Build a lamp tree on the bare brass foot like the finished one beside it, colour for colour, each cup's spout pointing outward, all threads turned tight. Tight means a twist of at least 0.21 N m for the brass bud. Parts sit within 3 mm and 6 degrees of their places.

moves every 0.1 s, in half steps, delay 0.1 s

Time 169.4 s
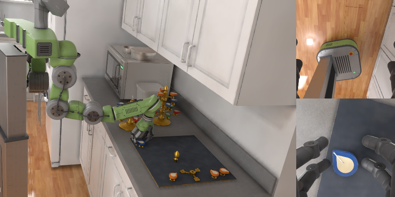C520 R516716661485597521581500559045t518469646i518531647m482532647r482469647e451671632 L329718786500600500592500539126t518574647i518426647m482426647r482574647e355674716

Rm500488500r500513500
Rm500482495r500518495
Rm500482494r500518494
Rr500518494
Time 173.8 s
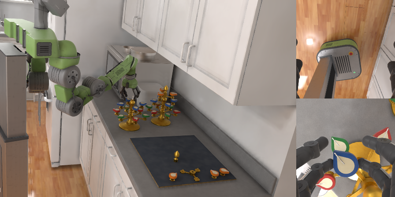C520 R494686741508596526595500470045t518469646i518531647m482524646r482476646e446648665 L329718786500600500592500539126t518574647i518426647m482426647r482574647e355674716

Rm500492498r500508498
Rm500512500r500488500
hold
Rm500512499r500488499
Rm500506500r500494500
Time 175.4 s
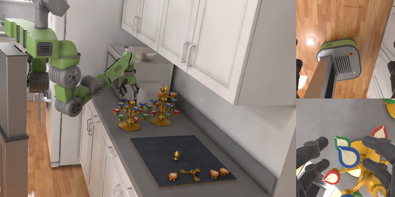C520 R491679740514595529592499460045t518469646i518531647m482533646r482467646e444647663 L329718786500600500592500539126t518574647i518426647m482426647r482574647e355674716

R464478449530554482500
R479486447524550482500
R493490456519542485500
R500496472510526490500
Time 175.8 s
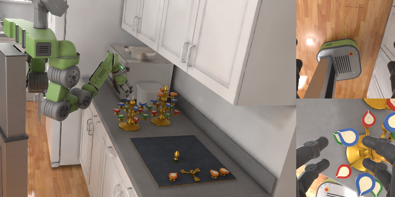C520 R485673729540583538569500428045t518469646i518531647m482533646r482467646e430663649 L329718786500600500592500539126t518574647i518426647m482426647r482574647e355674716

hold
hold
hold
hold
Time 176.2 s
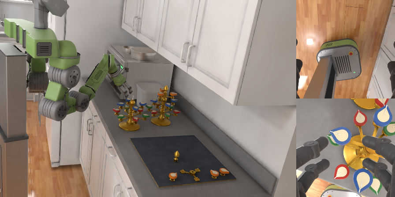C520 R486673728543582537566500425045t518469646i518531647m482533646r482467646e429664648 L329718786500600500592500539126t518574647i518426647m482426647r482574647e355674716

hold
R499494496 L500494497
R500484497e501490501 L500482497e500484500
R500468497e501474501 L500468497e500470500
R500452497e503460503 L500452497e499458501
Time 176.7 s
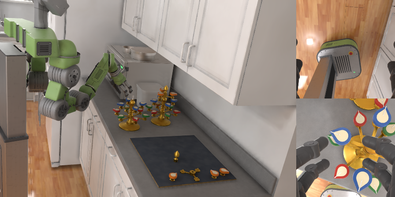C520 R486671728543582537566500425045t518469646i518531647m482533646r482467646e429664648 L329715786500600500592500539126t518574647i518426647m482426647r482574647e355673716

R499448496e501454501 L499448499e499454501
R499452496e500454500 L497450497e500452500
R500454497e499456499 L499454496e500454500
R500454497e500456500 L500454497e500456500
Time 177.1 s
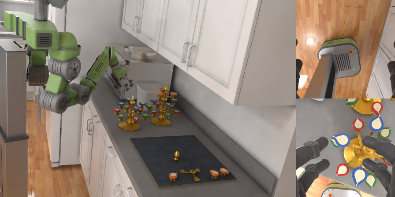C520 R486660728543582537566500425045t518469646i518531647m482533646r482467646e429652649 L329704786500600500592500539126t518574647i518426647m482426647r482574647e355661716

R500454497e500456500 L500456497e500456500
R500456497e499456499 L500456497e500456500
R499464496e499462496 L500464497e501462499
R499480496e497476494 L500478497e500476500
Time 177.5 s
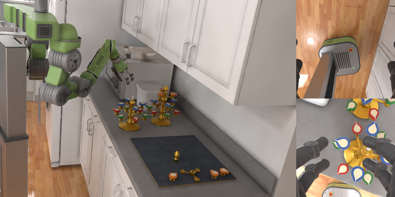C520 R486651728543582537566500425045t518469646i518531647m482533646r482467646e429643648 L329695786500600500592500539126t518574647i518426647m482426647r482574647e355652716

L499492496
hold
hold
hold
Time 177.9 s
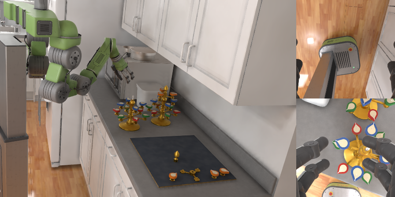C520 R486651728543582537566499425045t518469646i518531647m482533646r482467646e429642648 L329695786500600500592500539126t518574647i518426647m482426647r482574647e355651716

hold
B502496500
B507484500
B513469500
B519456500
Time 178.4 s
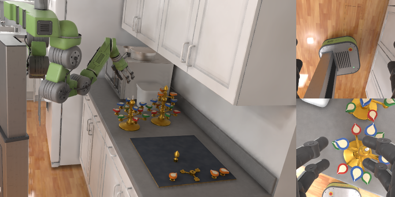C520 R487650727544582537566499425045t518469646i518531647m482533646r482467646e434642644 L331695784501600499592500539126t518574647i518426647m482426647r482574647e361651712

B522450500
B522450500
B519456500
B513468500
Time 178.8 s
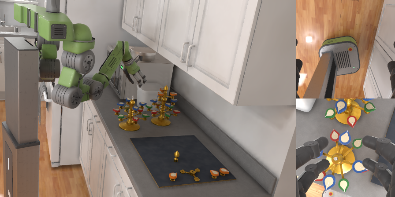C520 R510651713543582538566500425045t518469646i518531647m482533646r482467646e453642633 L353694771499600500592500539126t518574647i518426647m482426647r482574647e380651701

B507484500
hold
hold
hold
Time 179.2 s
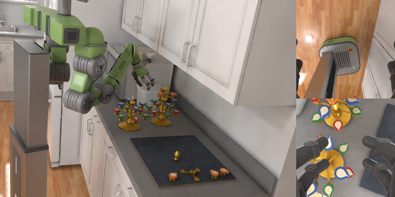C520 R515651710543582538566500425045t518469646i518531647m482533646r482467646e457642631 L358694767499600500592500539126t518574647i518426647m482426647r482574647e384651699

hold
hold
hold
hold
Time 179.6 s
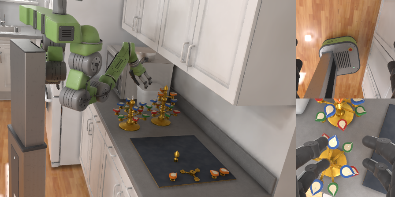C520 R513650711543582537566499425045t518469646i518531647m482533646r482467646e457642631 L357695769500600500592500539126t518574647i518426647m482426647r482574647e384651698

hold
hold
hold
R501478493501502499500t500503500i500496500m500497500r500504500
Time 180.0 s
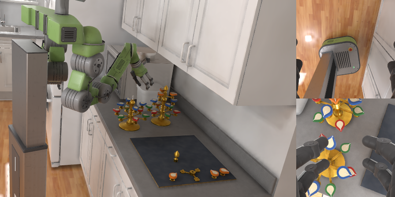C520 R514650711543582537566500425045t518469646i518531647m482533646r482467646e457642631 L357694768500600500592500539126t518574647i518426647m482426647r482574647e384651699

R511462483501504499500t500504500m500496500r500505500e508498511
R526478461504508496500i500497500m500495500
R537514441506514494500t500501500m500499500r500501500
R552538421503516494500t500505499i500492498m500493499r500507499
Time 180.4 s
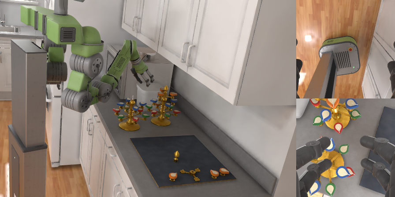C520 R517647706547580537563500422038t518473646i518527647m482529646r482471646e457644629 L357695769500600500592500539126t518574647i518426647m482426647r482574647e383651699

R562548414501516496500t500500501i500499500m500498500r500502500
R570552412501520496500t500503499i500496499m500495499r500505499
R575552410503526494500t500498501i500504501m500501501r500498501
R577550410504530493500t500498500
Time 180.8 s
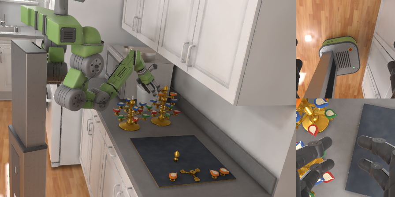C520 R531657689554578532552500414032t518475646i518524646m482525646r482475646e455651619 L357695768500600500592500539126t518574647i518426647m482426647r482574647e383651699

R576550412504532490500
R577552413503530489500t500499500r500499500
R579554415503530489500
R577556416503530489500
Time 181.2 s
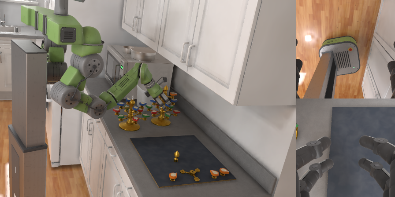C520 R547667671564574522532500405038t518473647i518527647m482527647r482473647e454658614 L357695768500600500592500539126t518574647i518426647m482426647r482574647e383651699

R574556416502528487500
R572556413502526487500
R569558410502526487500
R563558407502524487500
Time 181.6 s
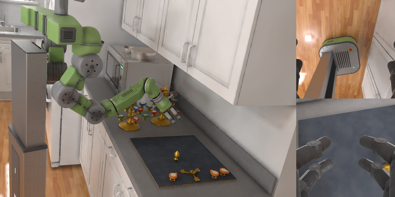C520 R563679652572568510513500401038t518473647i518527647m482527647r482473647e454663612 L357695768500600500592500539126t518574647i518426647m482426647r482574647e383651699

R558556402500520486500
R552554396499518487500
R548552394499518490500
R541552393499516493500
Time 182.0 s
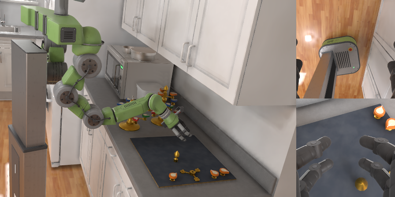C520 R575691631578562499499500400038t518473647i518527647m482527647r482473647e454667609 L357695768500600500592500539126t518574647i518426647m482426647r482574647e383651699

R535554393500516494500
R529552396501518499500
R522548405501520501500
R513546434499514501500
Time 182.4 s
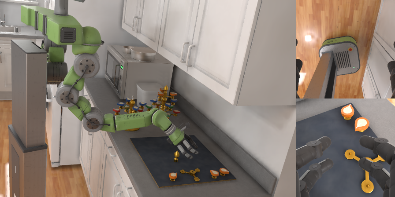C520 R582702609579561490487500401038t518473647i518527647m482527647r482473647e457669608 L357694768500600500592500539126t518574647i518426647m482426647r482574647e383651699

R505544465499508501500
R500528486
hold
hold
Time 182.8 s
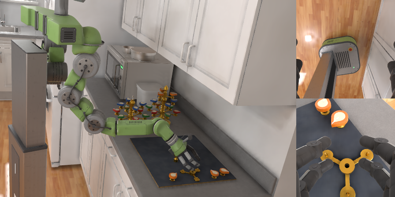C520 R583709602577562485481500402038t518473647i518527647m482527647r482473647e458671607 L357694768500600500592500539126t518574647i518426647m482426647r482574647e383651699

hold
hold
R506514497
R509528494
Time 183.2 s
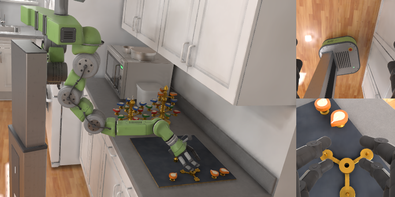C520 R584710602578561485481500402038t518473647i518527647m482527647r482473647e458671607 L357694768500600500592500539126t518574647i518426647m482426647r482574647e383651699

R506536494
R501534499
R500520500
R497506500
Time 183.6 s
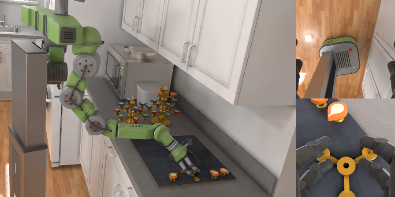C520 R585717602577562485481500402038t518473647i518527647m482527647r482473647e459672607 L357694768500600500592500539126t518574647i518426647m482426647r482574647e383651699

hold
hold
Rm500491500r500509500
R499500499m500484496r500516496
Rm500482494r500518494
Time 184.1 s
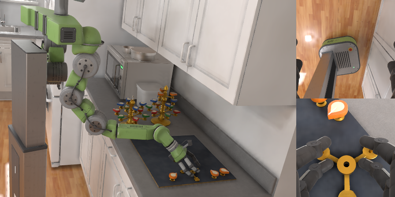C520 R585717602577561485481500402038t518473647i518527647m482523647r482477647e459672607 L357694768500600500592500539126t518574647i518426647m482426647r482574647e383651699

Rm500483494r500517494
Rm500483493r500517493
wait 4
R499488499
R499476499
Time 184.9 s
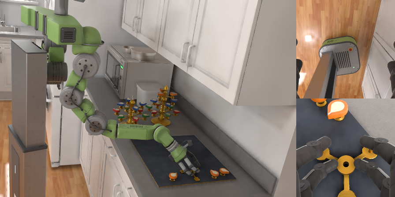C520 R585717602577562485481500402038t518473647i518527647m482519646r482481645e459672607 L357694768500600500592500539126t518574647i518426647m482426647r482574647e383651699

R500462497501500499500
R499458499
R499470499
R497486500
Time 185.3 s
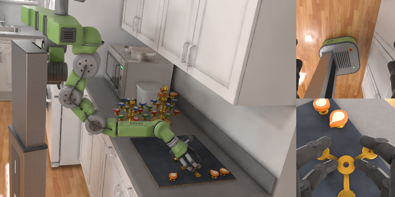C520 R585709602578561486481500402038t518473647i518527647m482519646r482481645e459671607 L357694768500600500592500539126t518574647i518426647m482426647r482574647e383651699

hold
hold
R501478510500488500500
R503456525500474500500
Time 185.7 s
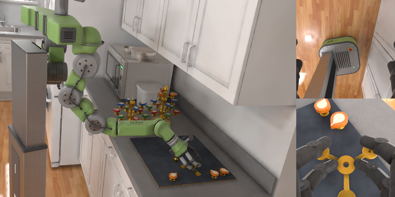C520 R585708603578562488484500401038t518473647i518527647m482519646r482481645e459670607 L357694768500600500592500539126t518574647i518426647m482426647r482574647e383651699

R501438550500452500500
R492436572500432503500
R474438590500418500500
R457448599500416500500
